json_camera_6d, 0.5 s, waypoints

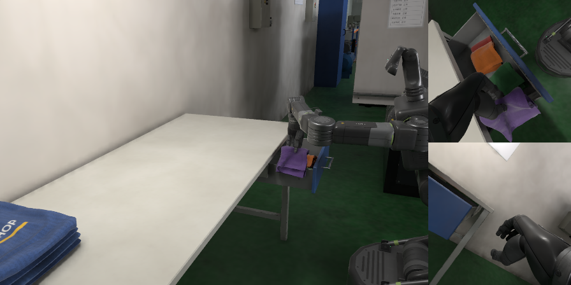R 750 -36 2039, -63 59 50, -67 -74 5, 34, tips 15 22 124, 21 72 126, 4 72 125, -12 71 122, -27 74 109. L 387 38 1658, -17 98 -13, -37 -18 -91, 6, tips 14 -28 125, 21 -48 125, 4 -49 126, -12 -46 121, -28 -49 110. Base. Camera 1405, -3 -94 -33
{"right": {"position": [0.750, -0.036, 2.039], "rotation": [-0.399, 0.303, -0.865, -0.666, -0.745, 0.045], "gripper": 0.034, "thumb": [0.015, 0.022, 0.124], "index": [0.021, 0.072, 0.126], "middle": [0.004, 0.072, 0.125], "ring": [-0.012, 0.071, 0.122], "little": [-0.027, 0.074, 0.109]}, "left": {"position": [0.387, 0.038, 1.658], "rotation": [0.913, 0.104, -0.394, -0.372, -0.181, -0.910], "gripper": 0.006, "thumb": [0.014, -0.028, 0.125], "index": [0.021, -0.048, 0.125], "middle": [0.004, -0.049, 0.126], "ring": [-0.012, -0.046, 0.121], "little": [-0.028, -0.049, 0.110]}, "base": [0.000, 0.000, 0.000]}

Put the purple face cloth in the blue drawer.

{"right": {"position": [0.750, -0.036, 2.038], "rotation": [-0.399, 0.303, -0.866, -0.666, -0.745, 0.046], "gripper": 0.035, "thumb": [0.015, 0.023, 0.124], "index": [0.021, 0.072, 0.126], "middle": [0.004, 0.072, 0.125], "ring": [-0.012, 0.071, 0.121], "little": [-0.027, 0.074, 0.109]}, "left": {"position": [0.390, 0.052, 1.669], "rotation": [0.914, 0.111, -0.391, -0.366, -0.195, -0.910], "gripper": 0.001, "thumb": [0.021, -0.076, 0.101], "index": [0.018, -0.025, 0.112], "middle": [0.005, -0.036, 0.118], "ring": [-0.011, -0.042, 0.119], "little": [-0.028, -0.049, 0.110]}, "base": [0.000, 0.000, 0.000]}
